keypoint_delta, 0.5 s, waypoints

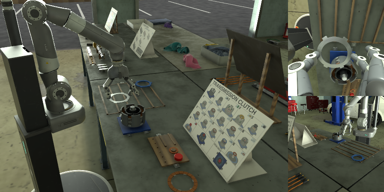R -137 616 1246, 2 100 2, 96 -3 28, 98, tips 0 -63 176, 30 97 175, 0 58 178, -30 98 175. Base. Camera 1601, 0 45 89, 100 0 0

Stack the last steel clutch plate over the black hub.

R570484416512499501486501494t500509500i500498501m500486500r500498501 B500500500
